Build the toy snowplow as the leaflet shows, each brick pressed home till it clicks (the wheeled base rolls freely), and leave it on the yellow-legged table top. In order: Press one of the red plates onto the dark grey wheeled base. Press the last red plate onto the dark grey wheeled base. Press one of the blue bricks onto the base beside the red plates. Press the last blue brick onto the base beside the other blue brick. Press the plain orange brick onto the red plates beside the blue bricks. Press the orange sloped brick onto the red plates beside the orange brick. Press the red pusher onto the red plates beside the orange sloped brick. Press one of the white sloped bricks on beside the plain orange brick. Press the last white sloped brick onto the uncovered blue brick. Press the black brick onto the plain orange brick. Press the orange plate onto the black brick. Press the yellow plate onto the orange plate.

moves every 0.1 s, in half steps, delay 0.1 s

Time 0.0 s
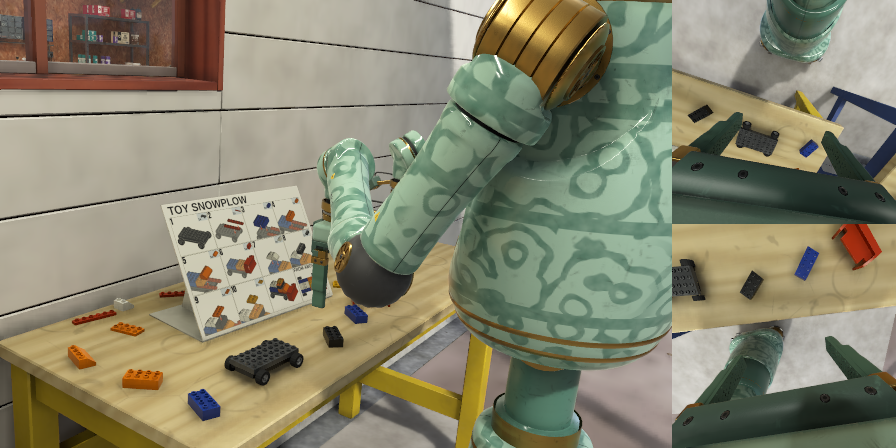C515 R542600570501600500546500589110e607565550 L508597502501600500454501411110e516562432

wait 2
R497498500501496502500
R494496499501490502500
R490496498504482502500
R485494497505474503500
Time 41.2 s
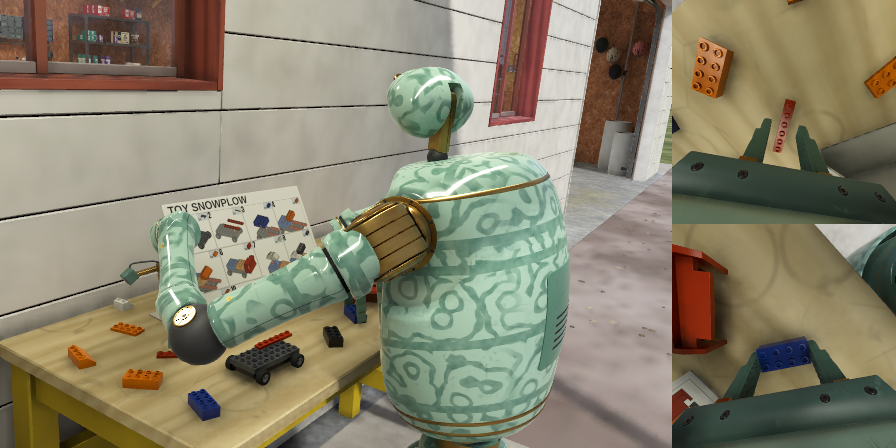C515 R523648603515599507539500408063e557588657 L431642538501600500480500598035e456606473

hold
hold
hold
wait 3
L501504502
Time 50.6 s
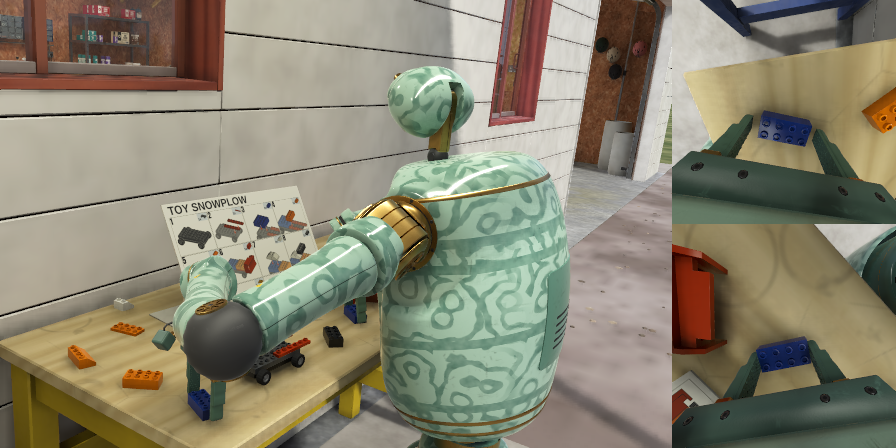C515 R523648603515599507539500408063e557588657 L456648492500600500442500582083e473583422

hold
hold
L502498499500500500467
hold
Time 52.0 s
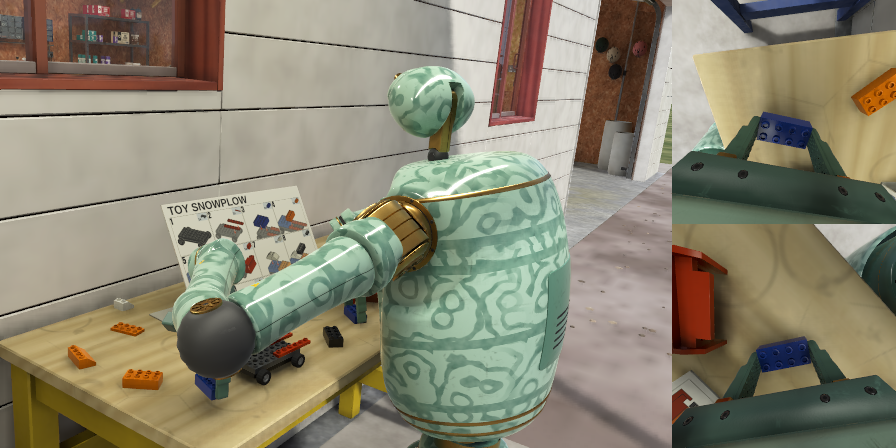C515 R523648603515599507539500408063e557588657 L459640498500600500438500579063e470584425

L550468599500476500500
L552470600500474500500
L549474597503476500500
L546482587502478499500
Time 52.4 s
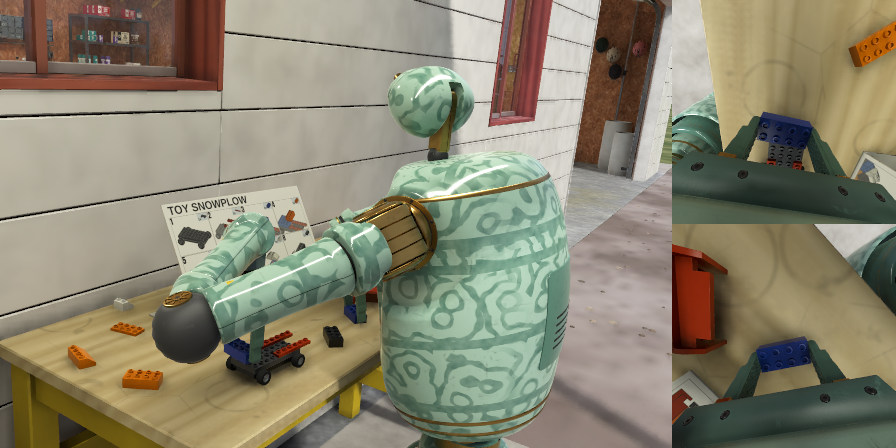C515 R523648603515599507539500408063e557588657 L469633518499600499426500567063e458591445

L533504559502486499500
L517524530502492499500
L506528511
L501520502
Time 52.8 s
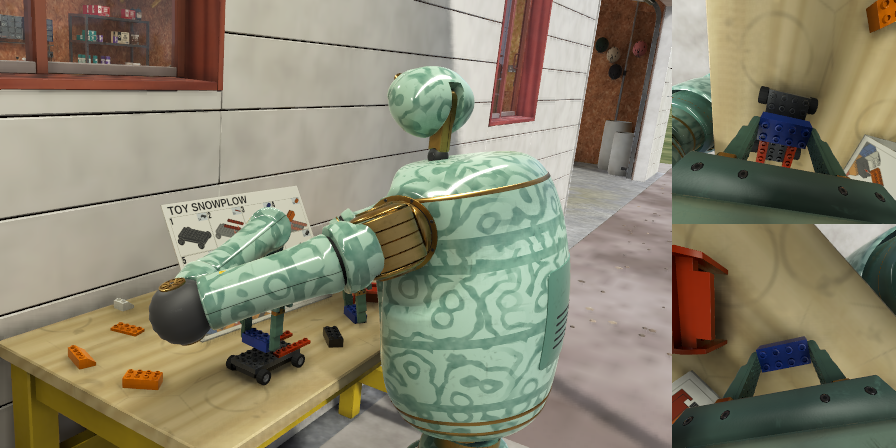C515 R523648603515599507539500408063e557588657 L475635529500600500420500560063e452592461

L500510500
hold
hold
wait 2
L503504503
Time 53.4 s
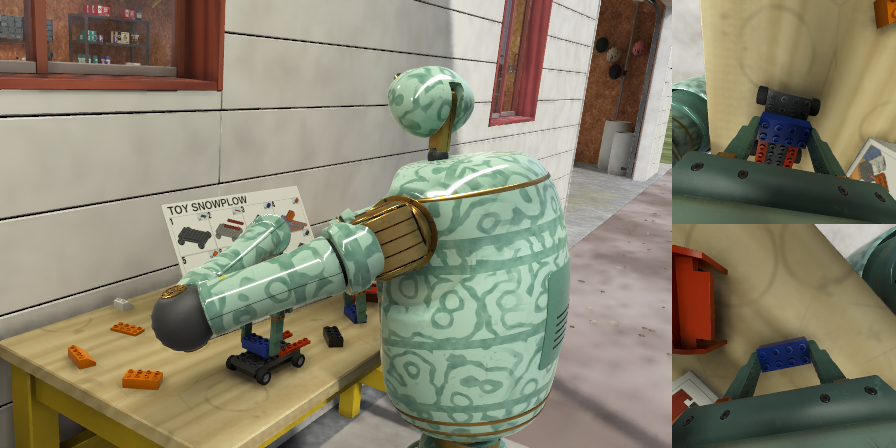C515 R523648603515599507539500408063e557588657 L475637529500600500420500560063e453594461

L505508506
hold
hold
hold
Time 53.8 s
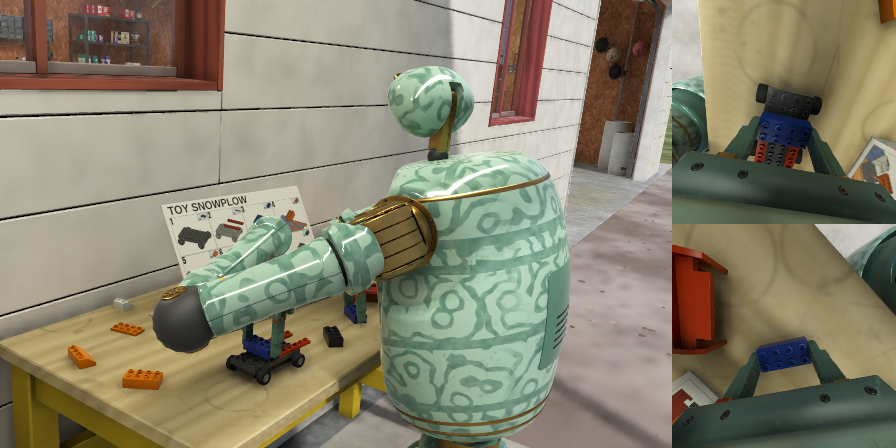C515 R523648603515599507539500408063e557588657 L475638530500600500420500560063e453595462

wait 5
L503508500
L503518500498502501500
L503524500
L502526499e513526497
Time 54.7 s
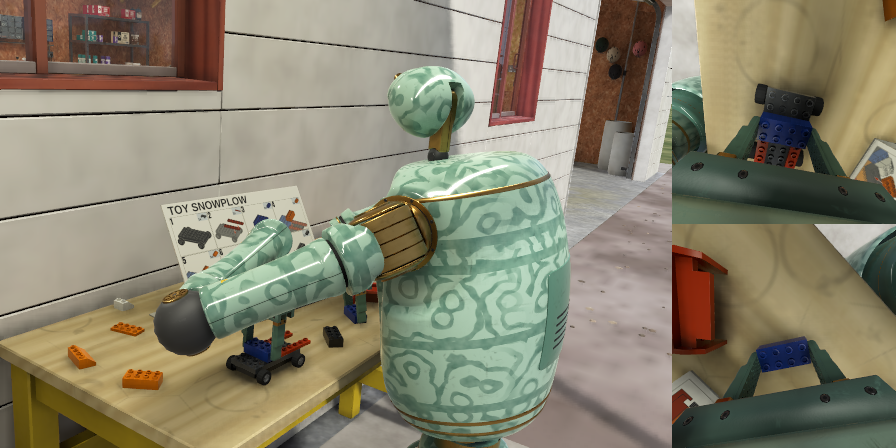C515 R523648603515599507539500408063e557588657 L475640530500600499420500561063e453596462

L500524497e512526495
L500524497500500500500
hold
hold
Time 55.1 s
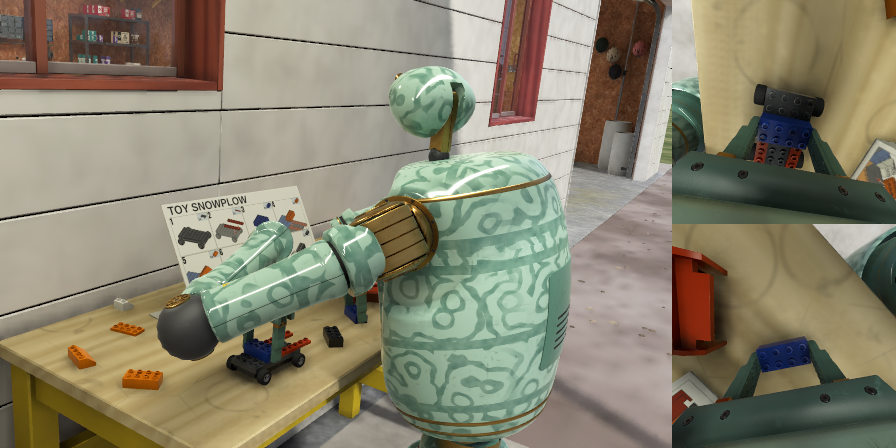C515 R523648603515599507539500408063e557588657 L475641530499600500421500561063e454598462

hold
L500510497
L502502499500500500510
L503500500500500500504
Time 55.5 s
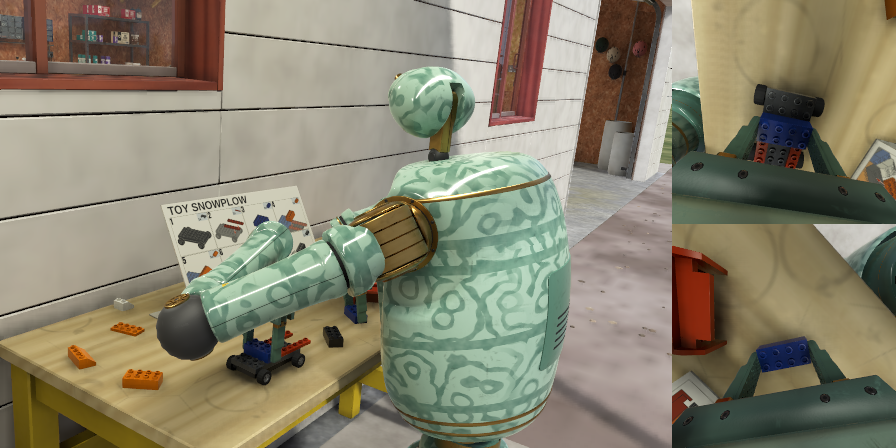C515 R523648603515599507539500408063e557588657 L475641530499600500421500561063e454598462

hold
hold
R500496500 L500496500500500500513
R500484500 L500486500
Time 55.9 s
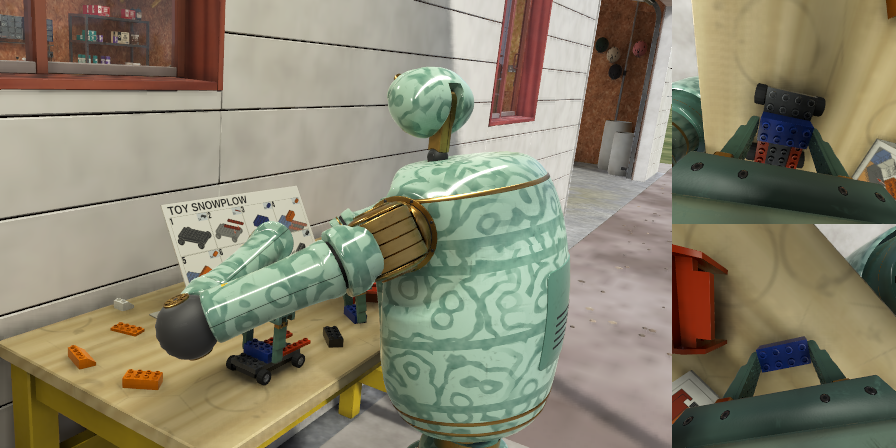C515 R523648603515599507539500408063e557588657 L476641530499600500421500561067e454598462

R499470496500502500500 L499470498
R486460473500518500500 L488448495500492500500
R468456449502536499500 L471436487500484500503
R453462427502554499500 L437450471500474500500
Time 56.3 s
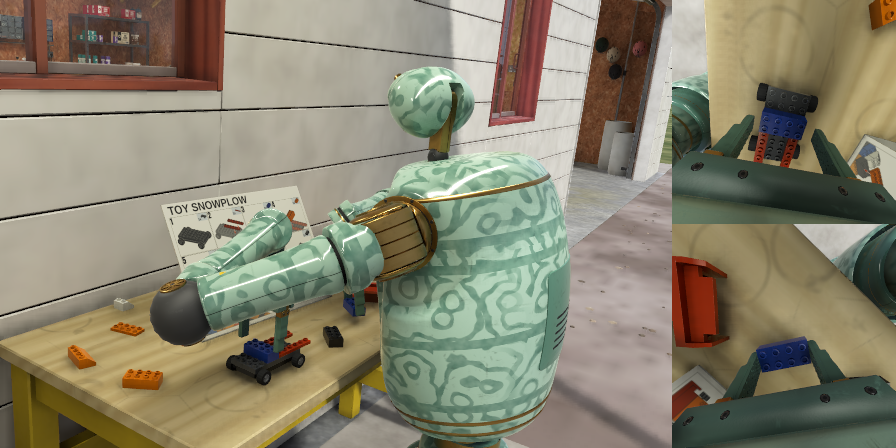C515 R521641600516599505531500405063e554584657 L474633530499600500418500558083e452593462

R447470417500566500500 L407476460500466500500
R446478412500572503500 L394498453500460500500e522494435
R446480415500574503500 L391510453500458500500
R447480417498576501500 L390516451500458500500
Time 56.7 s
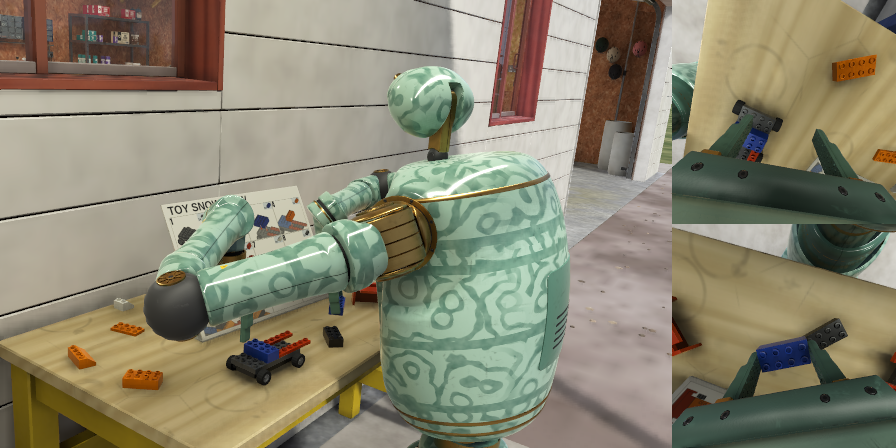C515 R510636583517599498485501401063e536578649 L455629522500600500407500536083e453586452

R448482418498576501500 L390518451500458500500
R448482421500576503500e448486450 L396520453500462503500
R448482421500576503500e451484447 L405524457500466503500
R448482424500576503500 L433534469501478502500
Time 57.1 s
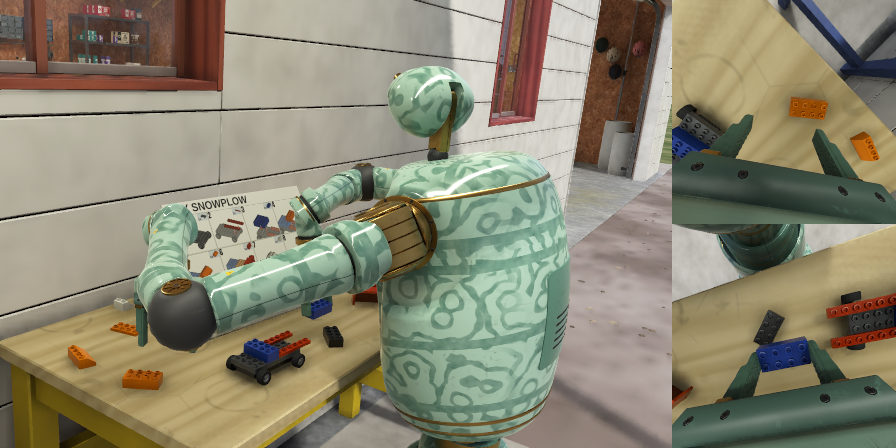C515 R499632566514599490435501424063e523573638 L433633512500600500400500508083e456586445

R448482424500576503500 L462538485501488502500
R448480424497576503500 L486534496498494501500
R448480424498576504500 L497524500
R445482424500576503500
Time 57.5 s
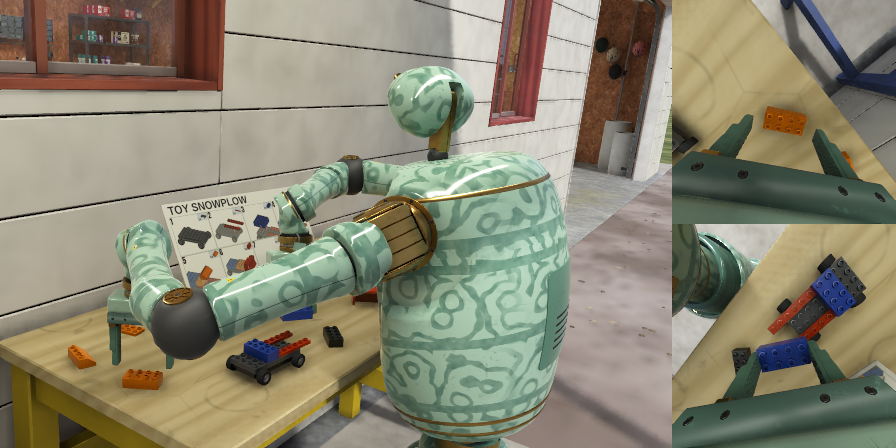C515 R488628550506599484405501469063e514567626 L425640509501600499400501499083e457589444

R443482422500576503500
R441482419498576504500
R441486419498574504500
R442502421500570503500
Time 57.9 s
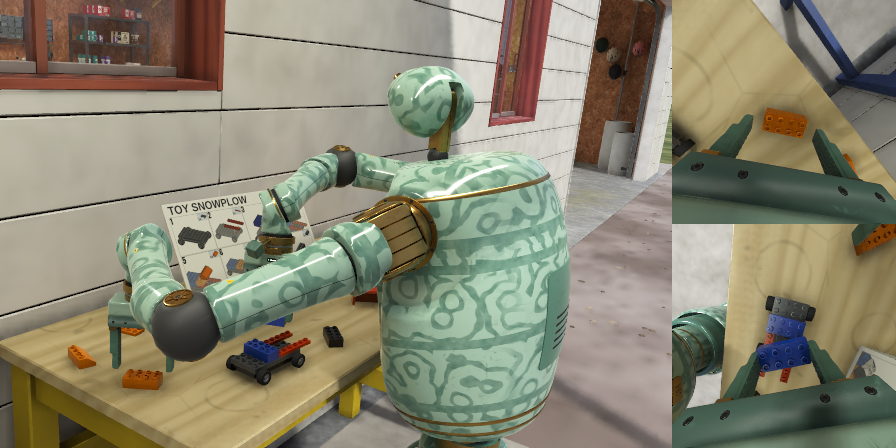C515 R476624533497599484403501522063e507560610 L425641509500600499400500499083e458590445

R446522425500566503500
R465542451498546504500
R485554481497526503500 L500500500
R496546498
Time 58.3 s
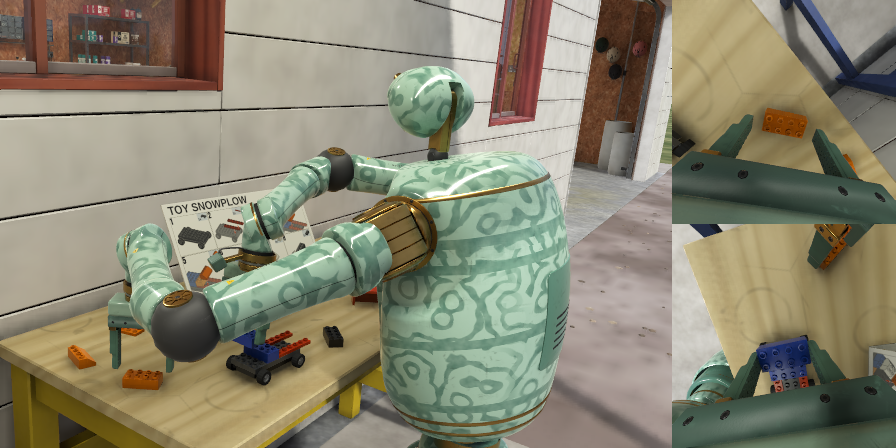C515 R467630520490599486419500558063e503559592 L425641509500600499400500499083e458590445

R498530501
R500512500
hold
hold
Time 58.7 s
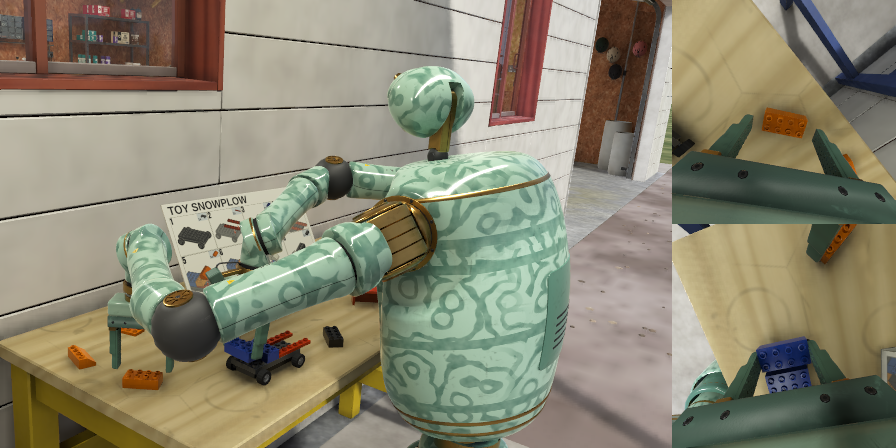C515 R467636520490598486420501560063e503563591 L425641509500600499400500499083e458590445

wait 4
R503498500
hold
R503498500
hold
hold
R509506505 L501506502
R516512510 L501516504
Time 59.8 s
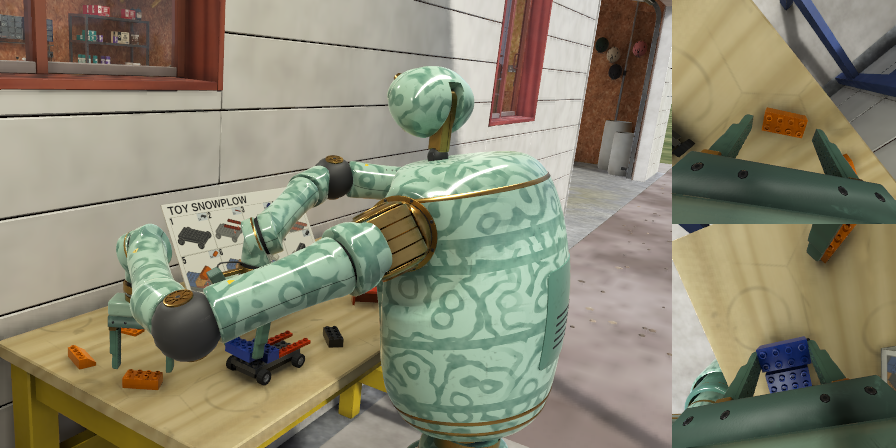C515 R467636520490598486420501560063e503563592 L425641509500600499400500499083e458590445

R516512510500502500500 L499526506501500502500
R511506507 L498532504
L498526501
L500516500
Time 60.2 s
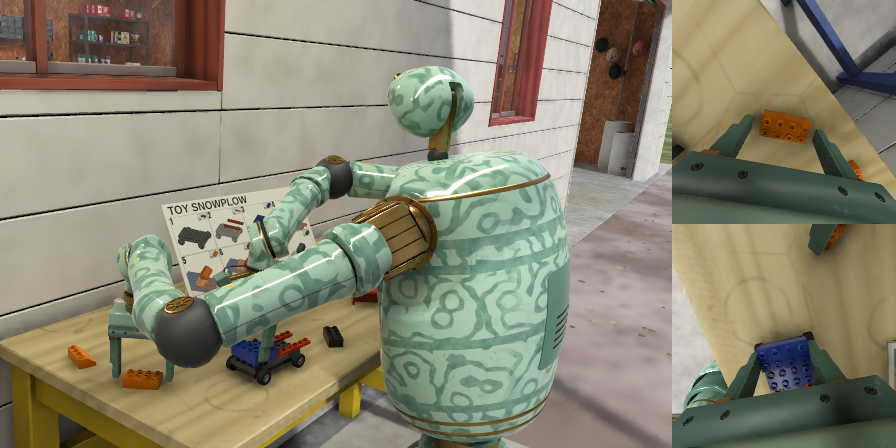C515 R470638522490598486421501561063e503564594 L425647510500600500400500499083e458592445

L500506500
hold
hold
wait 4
R501508502 L503498500500500500467
